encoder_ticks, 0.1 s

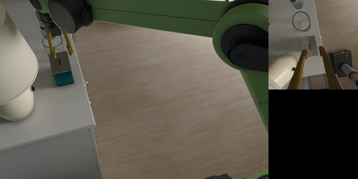R joints -39 41 109 -3 86 -141, 742 542 1009, 8 0 -100, 0 -100 0, 45. Torso joints 223. Camera 58 525 1722, 52 -21 -83, -31 -95 5
1605,2516,3292,2009,3024,445,45,223

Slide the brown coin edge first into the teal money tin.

1613,2494,3283,2009,3024,438,50,223
